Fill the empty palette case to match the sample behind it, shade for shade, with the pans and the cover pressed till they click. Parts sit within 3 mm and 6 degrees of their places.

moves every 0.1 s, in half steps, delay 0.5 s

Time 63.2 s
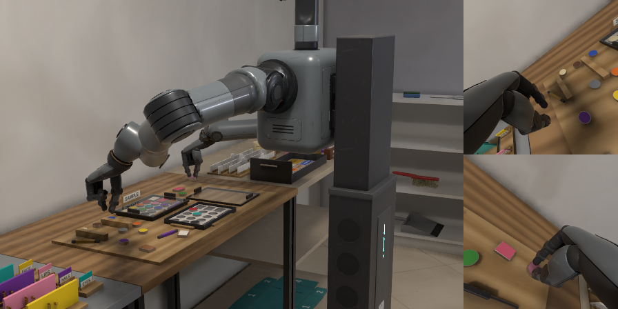C513 R455637799498600501416498554000t516534624i524556626m506544565r487541557e565586765 L410623645499600500591501458003t517468624i525440625m506456575r487460567e465549553

R515500401
R516502402
R518502401e508520476
R518500401
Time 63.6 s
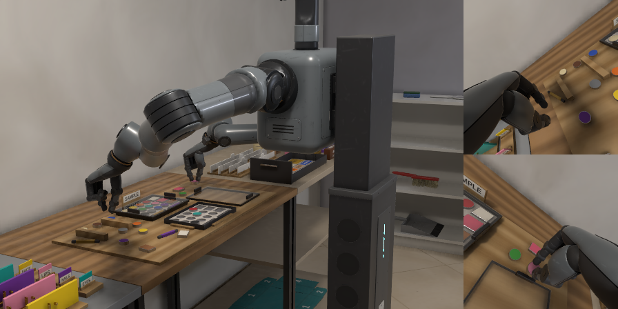C513 R459637777498600501416498554000t516534624i524556626m506545563r486542557e571590761 L410623645499600500591501458003t517468624i525440625m506456575r487460567e465549553

R517500400
R517502400
R516504402
R515506408
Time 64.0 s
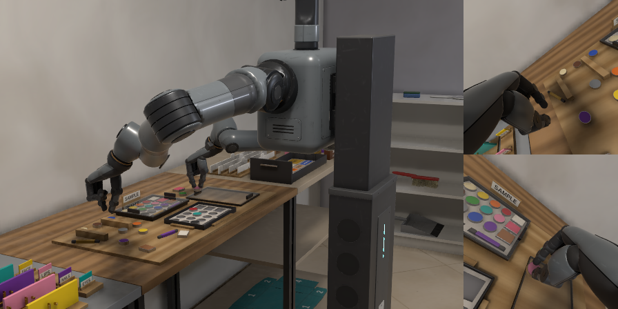C513 R463637755498600501416498554000t516534624i524556626m506545563r486542557e575596755 L410623645499600500591501458003t517468624i525440625m506456575r487460567e465549553

R513518433
R508526461e501508487
R503520483
hold
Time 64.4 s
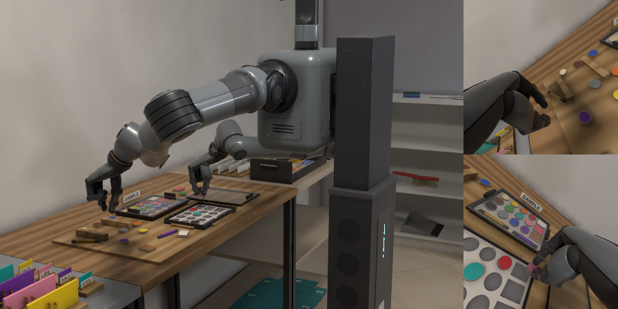C513 R467637733498600500416498554000t516534624i524556626m506545563r486542557e575601748 L410623645499600500591501458003t517468624i525440625m506456575r487460567e465549553

hold
hold
hold
R499508503489500502500
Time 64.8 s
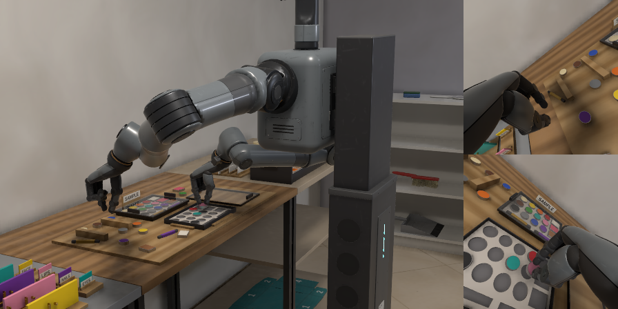C513 R469641720499600501416498554000t516534624i524556626m506545563r486542557e574605742 L410623644499600500591501458003t517468624i525440625m506456575r487460567e465549553

R501516504482500505500
R501518504486500504500
R501514502
R500508500
hold
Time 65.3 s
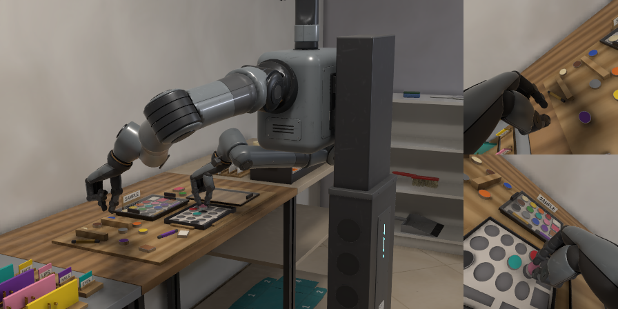C513 R469641720498600499416499554000t516534624i524556626m506545563r486542557e574605742 L410623644499600500591501458003t517468624i525440625m506456575r487460567e465549553

hold
hold
R500518500
R500534500
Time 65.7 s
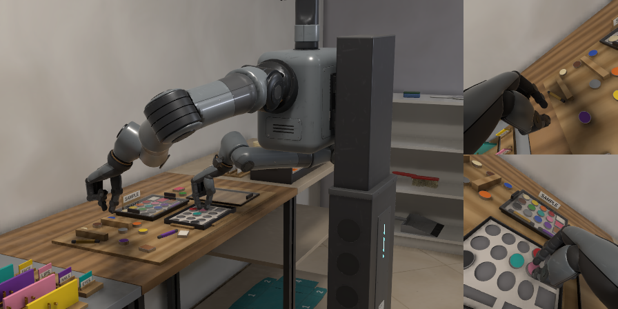C513 R469645721496600491416501554000t516534624i524556626m506545563r486542557e577605742 L410623645499600500591501458003t517468624i525440625m506456575r487460567e465549553

R503536501 L498500501
hold
R503520498
R503504498
R503502498
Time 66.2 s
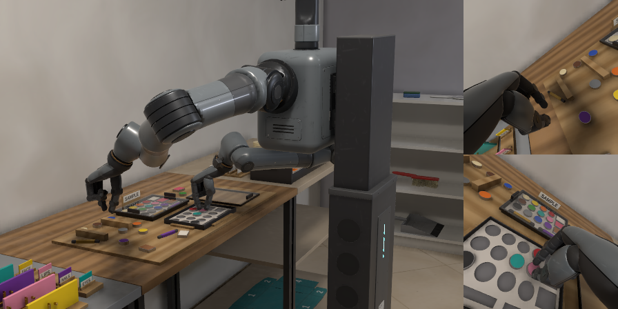C513 R468645721495599491416501554000t516533624i524555625m506545563r486542557e577605742 L410623645499600500591501458003t517468624i525440625m506456575r487460567e465549553

hold
R502502499
R502502499
L500500500
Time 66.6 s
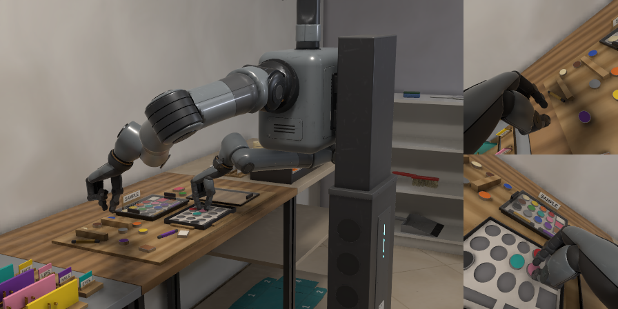C513 R468645721495599491416500554001t515533624i524554625m506545563r486542557e578605741 L410623644499600500591501458003t517468624i525440625m506456575r487460567e465549553

R502500499t502509497i499493496m500499502r500500502
Rt501502499i500501499m500498507r500498506 L501500502
Rt501497499i500506499m500500508r500498507
R500496500t501496500i500506500m500500509r500499506 L500500500
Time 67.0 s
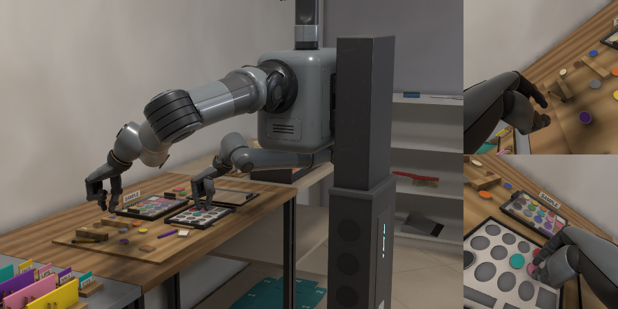C513 R469645721496600491416501554000t516533624i524555626m506545563r486542557e577605741 L410623645499600500591501458003t517468624i525440625m506456575r487460567e465549553

R500490500i501507500r500500505
R498482504i500503500e495496511
R491468523502504499500
R484460544502508499500i500499500
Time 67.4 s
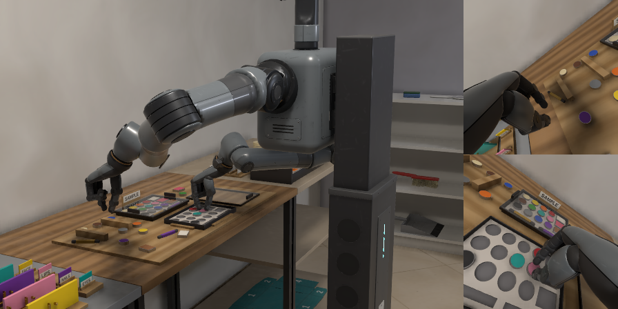C513 R469645720496600491416501554000t516534624i524556625m506545565r487542558e578605741 L409623645499600500591501458003t517468624i525440625m506456575r487460567e465549553

R475470567502512499500 L500500500
R467486584503512498500
R466496590503514498500t500501500
R466498593504514499500
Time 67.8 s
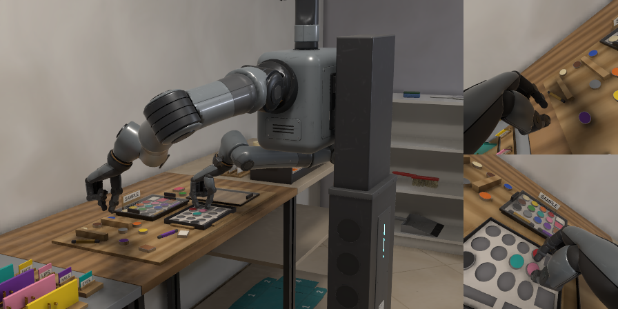C513 R469643721496600491416501554007t517530624i525563625m506544575r487540566e577605742 L409623645499600500591501458003t517468624i525440625m506456575r487460567e465549553

R466500593504514499500e471484524
R466500593504514499500
R466498593504512499500
R468500592504512499500
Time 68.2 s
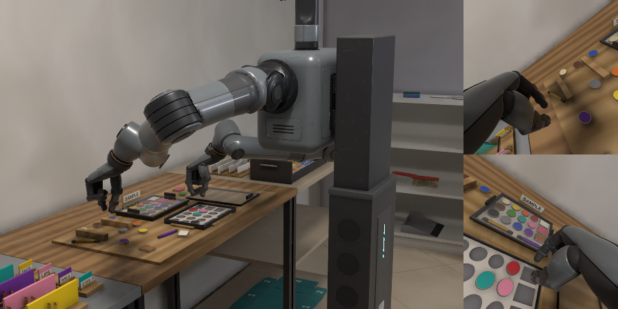C513 R464637734497600493420502560007t517530624i525562625m506544575r487541567e572603746 L410623645499600500591501458003t517468624i525440625m506456575r487460567e465549553

R468500592504514499500
R468500592504514499500
R466506590503514501500
R469516583503512501500
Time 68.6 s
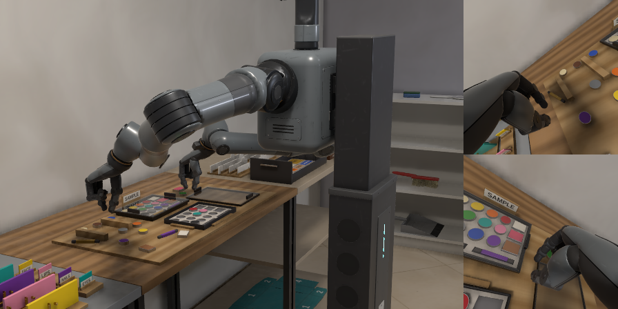C513 R456637755497600496427501568006t517531624i525562625m506544575r487541567e566600751 L410623645499600500591501458003t517468624i525440625m506456575r487460567e465549553

R479528555503510501500
R490536528503506501500
R498532508
R501520502e498500501
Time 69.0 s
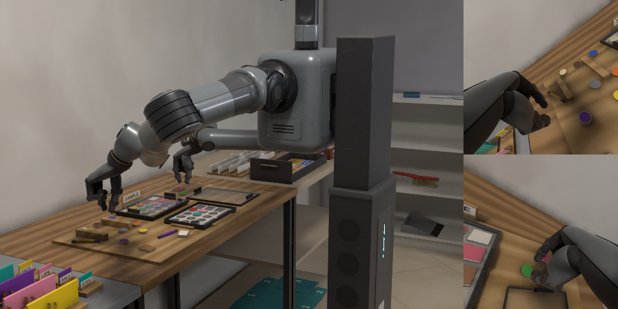C513 R449637776498600499434500575006t517531624i525562625m506544575r487541567e557597754 L409623645499600500591501458003t517468624i525440625m506456575r487460567e465549553

R502516499
R500514500
hold
hold
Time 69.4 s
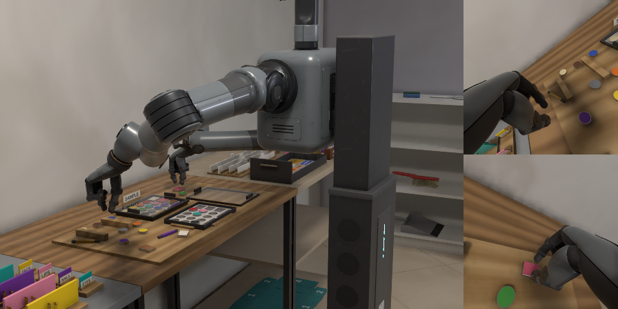C513 R444642789499600500440499580006t517531624i525562625m506544575r487541567e550595755 L409623645499600500591501458003t517468624i525440625m506456575r487460567e465549553

R502504499t500503500i500498500
Rt500505500i499496500 L500500500
hold
Rt500506500i499495500
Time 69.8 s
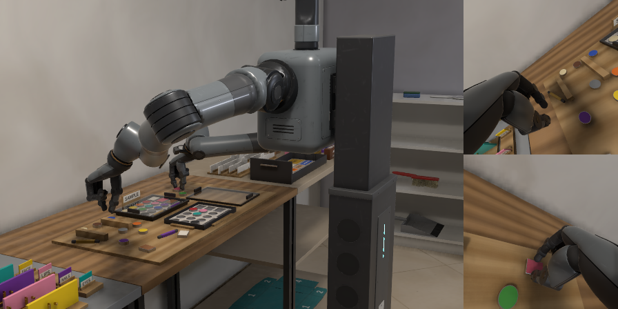C513 R444646789498600501440498580006t517531624i525562625m506544575r487541567e550596754 L410623645499600500591501458003t517468624i525440625m506456575r487460567e465549553

Rt500506500i499494500
Rt501506500i500499500
Rt501503499i500496499
Rt501507497i499492497m500500499r500500499
Rt501510496i499488496m500500497r500500497
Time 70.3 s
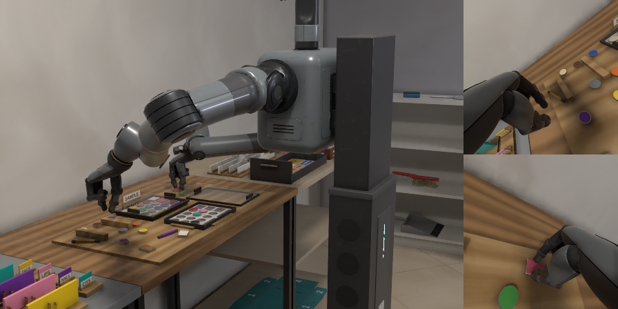C513 R444646789498600501440498580003t516533624i525561625m506544575r487541567e550596754 L410623645499600500591501458003t517468624i525440625m506456575r487460567e465549553

Rt502513496i499486495
Ri499487495m500500497r500500497
Rm500500497r500500497
R502506499m500500497r500500497
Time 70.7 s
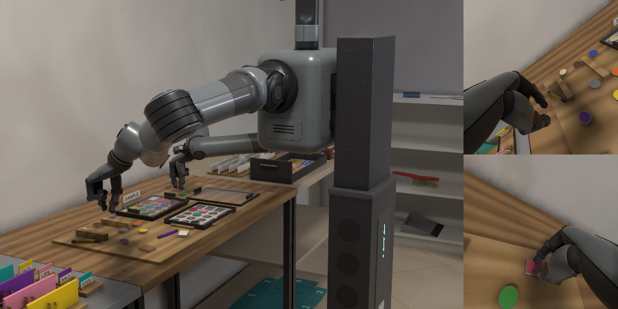C513 R444646789498600501440498580000t516536624i525559626m506544575r487541567e550596754 L410623644499600500591501458003t517468624i525440625m506456575r487460567e465549553

hold
R502502499m500500497r500500497
R502488499
R502472496
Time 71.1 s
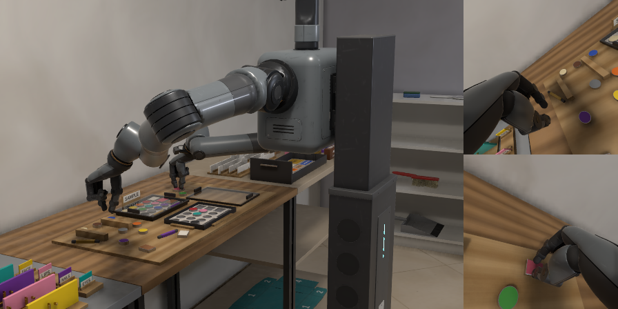C513 R444646789498600501440498580000t516535624i525559626m506544571r487541563e550596754 L410623644499600500591501458003t517468624i525440625m506456575r487460567e465549553

R512458478m500500497r500501498
R523456456500496500500
R534470432499494498500
R542486416499494498500m500501498r500501499e544514490
R547496408500494500500e548516485
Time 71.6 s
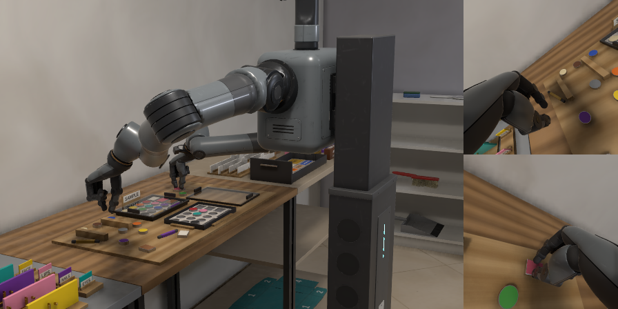C513 R444645789498600500440498580000t516535624i525559626m506544567r487541559e550595755 L409623645499600500591501458003t517468624i525440625m506456575r487460567e465549553

R547500406500494500500e545518482
R546500407499494498500
R546500407499494498500
R546502407499494498500
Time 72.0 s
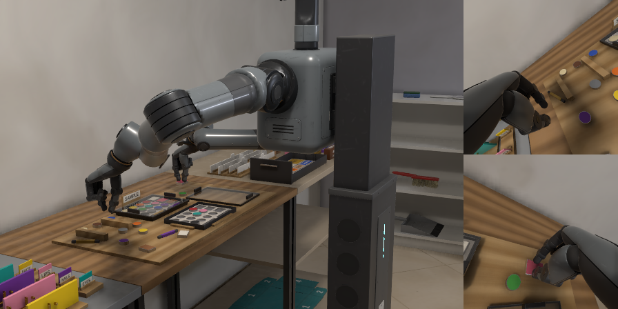C513 R447637782498600501438498579000t516535624i525559626m506544565r487542557e556597754 L410623645499600500591501458003t517468624i525440625m506456575r487460567e465549553

R547502408500494500500
R547502408500494500500e532510476
R545506412499494498500e527508479
R533520437
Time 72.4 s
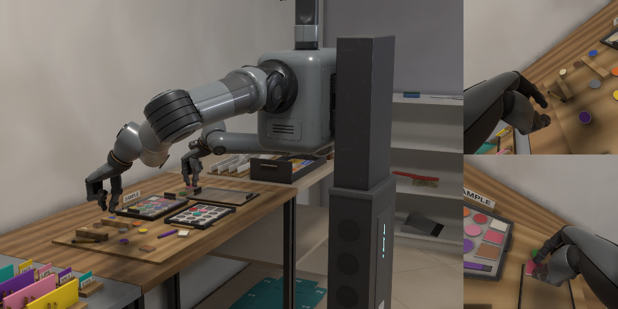C513 R459636759498600500435498576000t516535624i525559626m506545563r486542557e566601751 L410623645499600500591501458003t517468624i525440625m506456575r487460567e465549553

R519530463
R509522484500498500500
R502508496
hold
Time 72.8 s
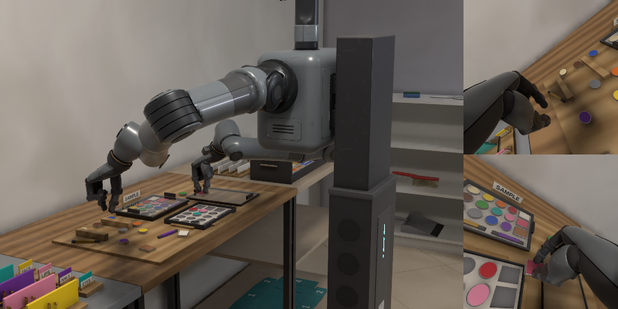C513 R469637739498600501431498573000t516535624i525559626m506545563r486542557e574604745 L410623645499600500591501458003t517468624i525440625m506456575r487460567e465549553

hold
hold
R499508498500504500500
R499516496500508500500
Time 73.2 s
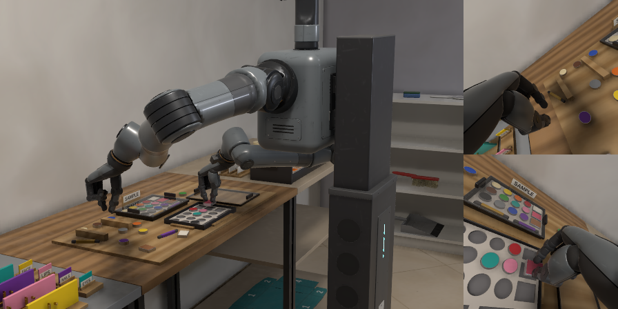C513 R474641729498600500430498571000t516535624i525559626m506545563r486542557e578605741 L410623645499600500591501458003t517468624i525440625m506456575r487460567e465549553

R499516496500508500500
R499514498
R500508500
hold
hold
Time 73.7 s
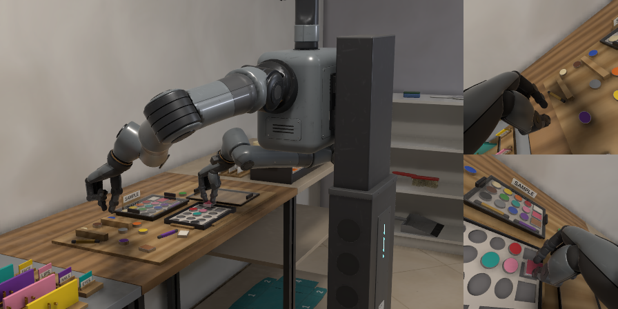C513 R474642729498600500431498572000t516535624i525559626m506545563r486542557e578605741 L410623645499600500591501458003t517468624i525440625m506456575r487460567e465549553

hold
R500518500
R500532500
R502536499
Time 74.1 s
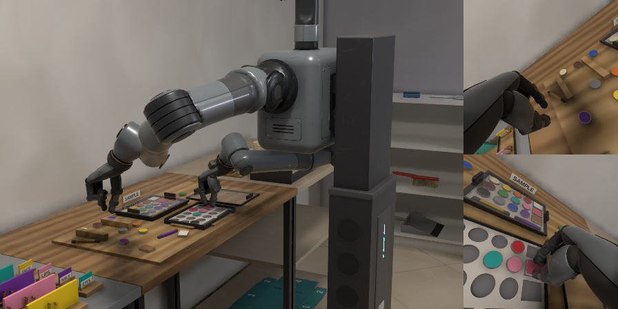C513 R474645729498600500433498574000t515535624i524558625m506545563r486542557e577606739 L410623645499600500591501458003t517468624i525440625m506456575r487460567e465549553

hold
R502520499
R502504499
R502500499
hold
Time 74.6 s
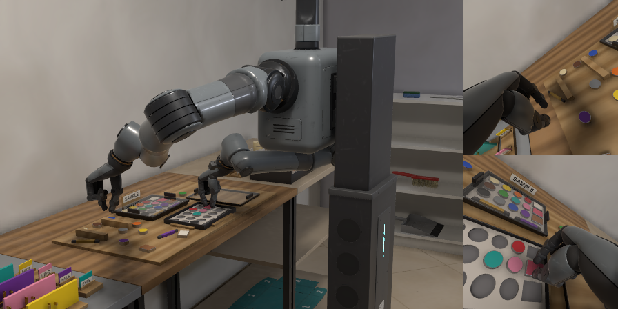C513 R473645729497600501433497574000t515535624i524558625m506545563r486542557e578606739 L410623644499600500591501458003t517468624i525440625m506456575r487460567e465549553

hold
hold
R500500500
Rt503509497i500492497m500499503r500500502
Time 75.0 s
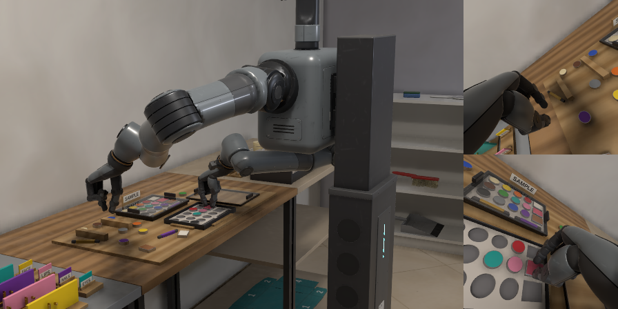C513 R474645729497600501433498574000t515535624i524558625m506545563r486542557e578606739 L410623644499600500591501458003t517468624i525440625m506456575r487460567e465549553

R500498500t502501499i500499499m500498507r500498506e500496507
Rt502496499i500503499m500499507r500498507
R500490500t502495500i500504500m500499508r500499506
R498482504t501495500i500504500m500500506r500500505
R488474522t500498500r500500503 L500500500
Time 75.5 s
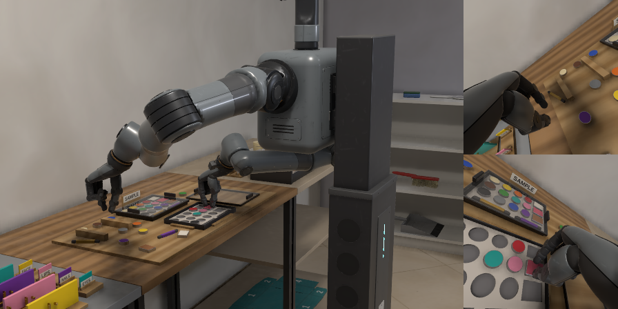C513 R474645729498600501433498574000t515535624i524558625m506545563r486542557e578606739 L410623645499600500591501458003t517468624i525440625m506456575r487460567e465549553

R475472546
R462482566
R457494579i500499500
R453498584e469484533
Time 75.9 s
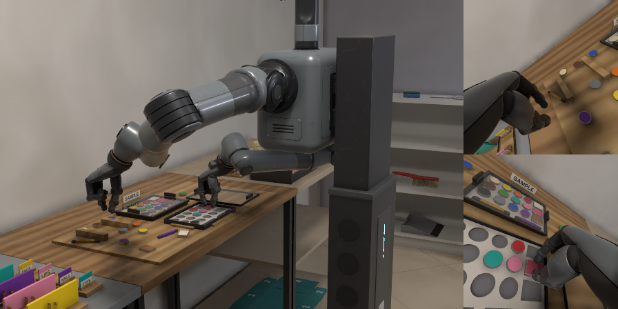C513 R474645729498600500433499574001t516534623i525559624m506543570r487540563e577606740 L410623645499600500591501458003t517468624i525440625m506456575r487460567e465549553

R453498584e467482534
R453498584500498500500e467482529
R455500583e465482526
R455502583
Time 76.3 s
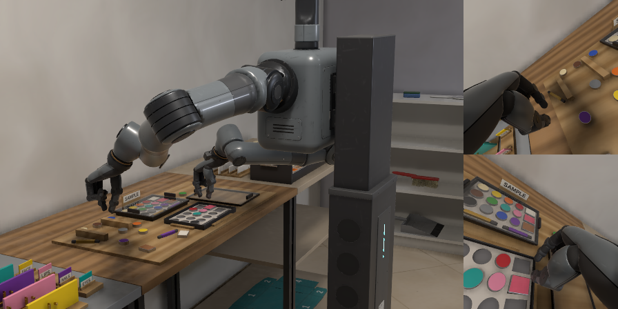C513 R469639738498600500433499574006t517530623i525563625m506543575r487540566e574605743 L410623645499600500591501458003t517468624i525440625m506456575r487460567e465549553

R457506579
R469518554
R484528530
R493526512
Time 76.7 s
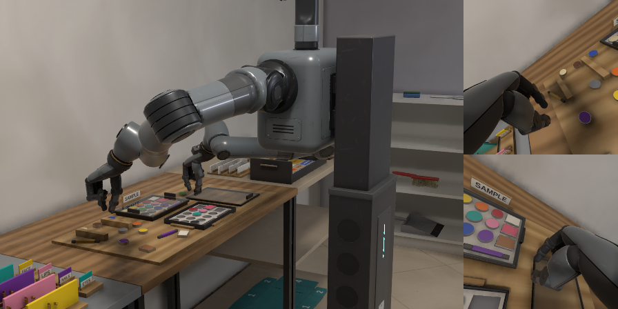C513 R459639756499600500432499574006t517531623i525562625m506543575r487540566e566601750 L410623645499600500591501458003t517468624i525440625m506456575r487460567e465549553

R499518503
R502514499
R502514499
R500510500
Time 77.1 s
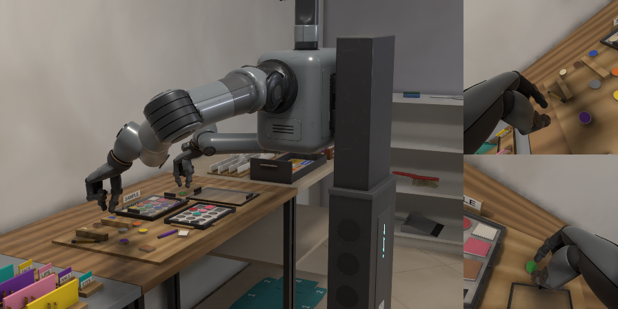C513 R450641773499600500432500574006t517530623i525562625m506543575r487540566e558598754 L409623645499600500591501458003t517468624i525440625m506456575r487460567e465549553

hold
Ri500501500
hold
Rt500502500i500499500
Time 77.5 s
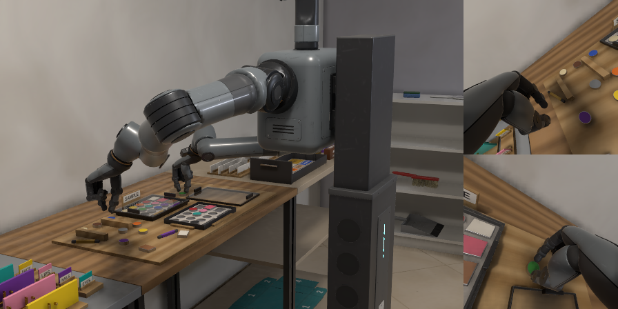C513 R449645774499600500432499574006t517530623i525562625m506543575r487540566e558598753 L410623645499600500591501458003t517468624i525440625m506456575r487460567e465549553

Rt500505500i500497500
hold
Rt500505500i499496500
Rt501506500i500495500
Rt501506500
Rt500506500i499494500
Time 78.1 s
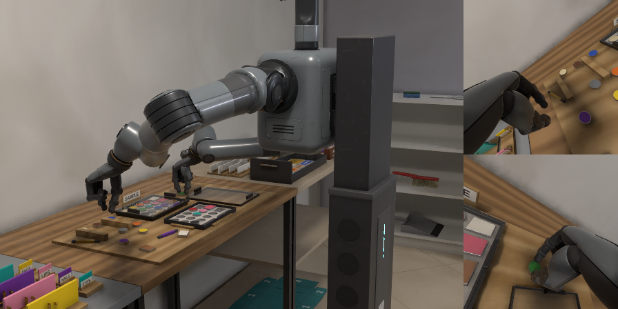C513 R449646774498600500432499574005t516531624i525561624m506543575r487540566e558599752 L410623645499600500591501458003t517468624i525440625m506456575r487460567e465549553

R502506499t501504499i500496499
Rt501506498i500494498m500500499
Rt501510496i499491496m500500497r500500497
Rt502513495i499488495
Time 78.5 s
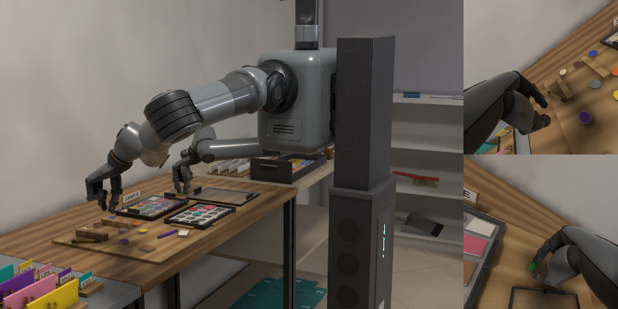C513 R449646774498600500432498574000t516535624i525559625m506543575r487540566e558599753 L410623645499600500591501458003t517468624i525440625m506456575r487460567e465549553

R502506499t502513496m500500497r500500497
Rm500500497r500500497
Rm500500497r500500497
R502500499
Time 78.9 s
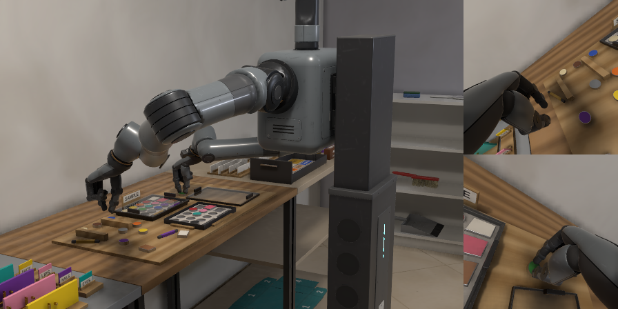C513 R449646774498600501432498574000t516536624i524558626m506543574r487540566e558599753 L410623645499600500591501458003t517468624i525440625m506456575r487460567e465549553

R502476499m500500497r500500497
R501450497
R504444478e501492509
R508456451m500500497r500501498e504498502
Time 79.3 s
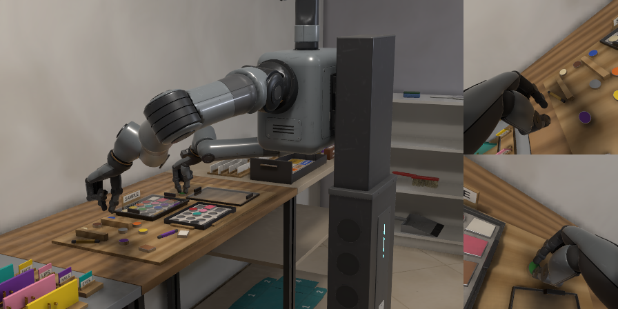C513 R449646774498600501432498574000t515536624i524558625m506543570r487541562e558599753 L410623645499600500591501458003t517468624i525440625m506456575r487460567e465549553

R511476427
R516490412
R517498407m500501498r500501499
R516500405
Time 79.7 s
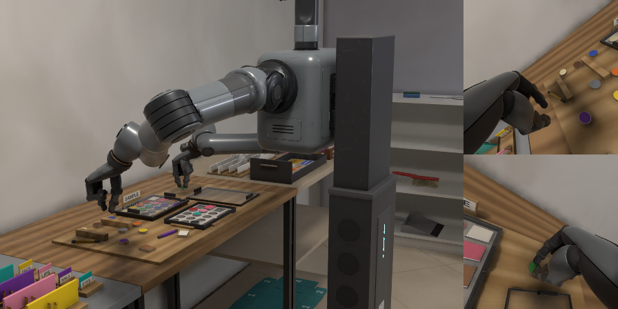C513 R449639773498600500432499574000t515536624i524558625m506544567r487541559e558598753 L409623645499600500591501458003t517468624i525440625m506456575r487460567e465549553

R516500405
R517500407
R517500407e493516471
R517500407e490514471
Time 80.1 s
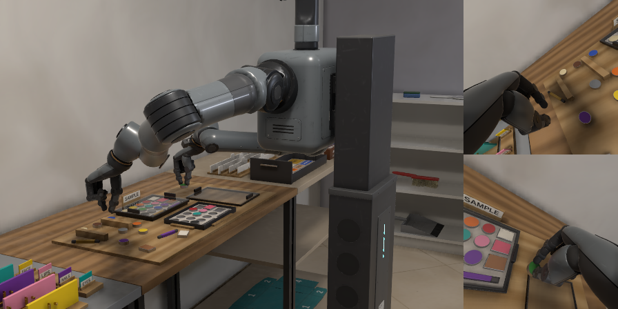C513 R452634757498600501432499574000t515536624i524558625m506544565r487542557e559600751 L409623645499600500591501458003t517468624i525440625m506456575r487460567e465549553

R517500407e489516466
R516504405e487518463
R515510408e488516460
R515516415e489514462
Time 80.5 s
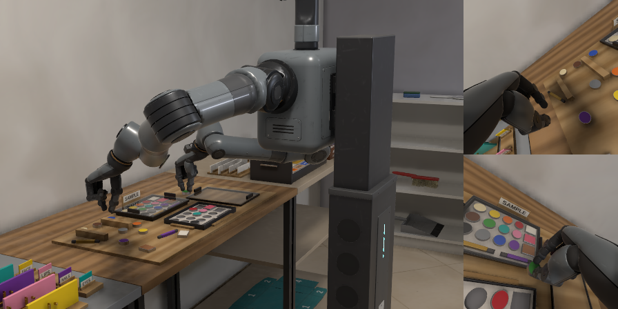C513 R455634736498600501432498574000t515536624i524558625m506545563r486542557e559605744 L409623645499600500591501458003t517468624i525440625m506456575r487460567e465549553

R511528442
R505534472
R502524492
hold
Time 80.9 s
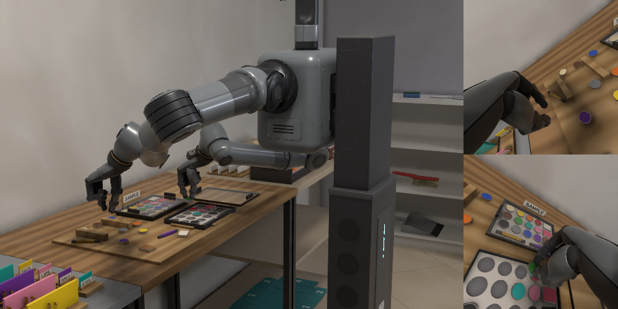C513 R459635715498600500432498574000t515536624i524558625m506545563r486542557e557608737 L410623645499600500591501458003t517468624i525440625m506456575r487460567e465549553

hold
hold
R499508498
R498516497
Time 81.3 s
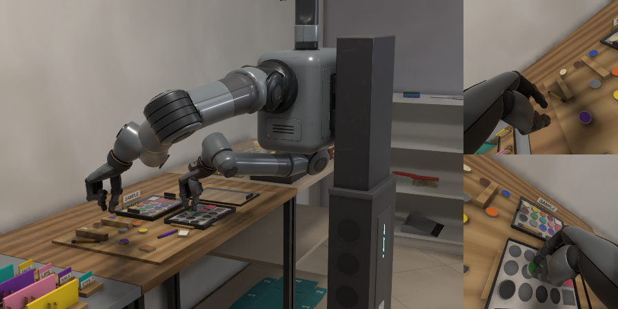C513 R461641704499600501432499574000t515536624i524558625m506545563r486542557e556610731 L409623645499600500591501458003t517468624i525440625m506456575r487460567e465549553

R501516497
R502514499
R500508500
hold
hold
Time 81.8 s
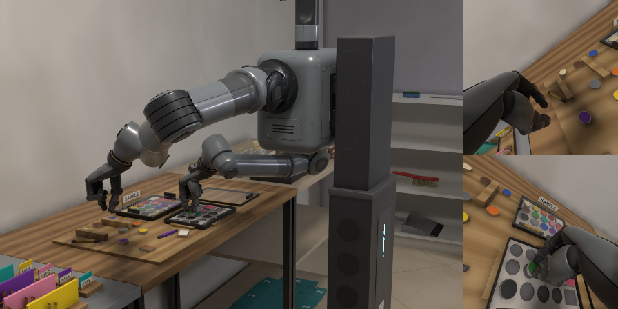C513 R461642704499600500432499574000t515536624i524558625m506545563r486542557e556610731 L409623645499600500591501458003t517468624i525440625m506456575r487460567e465549553

R500518500
R500532500
R502536499
hold
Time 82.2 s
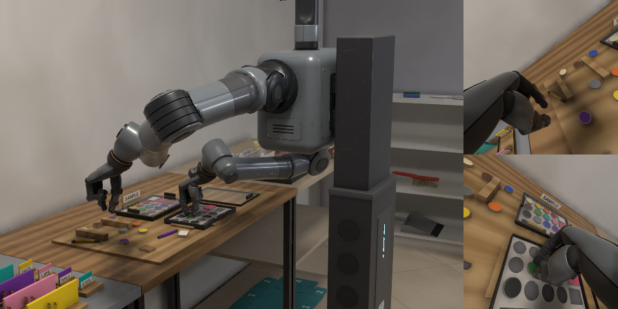C513 R461644704499600500432499574000t515536624i524558625m506545563r486542557e557611730 L410623645499600500591501458003t517468624i525440625m506456575r487460567e465549553

R502520499
R502504499
R502500499
hold
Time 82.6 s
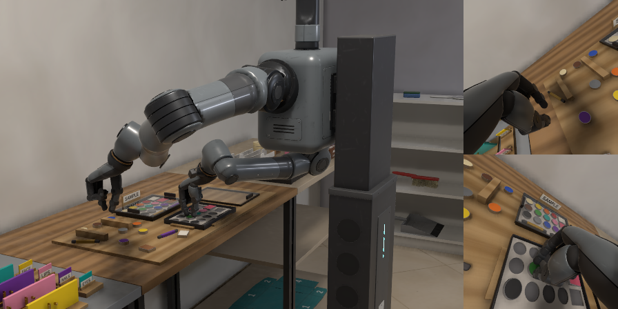C513 R460645704497600500432498574000t514535624i524557625m506545563r486542557e557611730 L410622645499600500591501458003t517468624i525440625m506456575r487460567e465549553

hold
hold
R500500500 L503518505t500502500i500498500
Rt503508497i499492497m500500503r500500502 L508540512500502500500
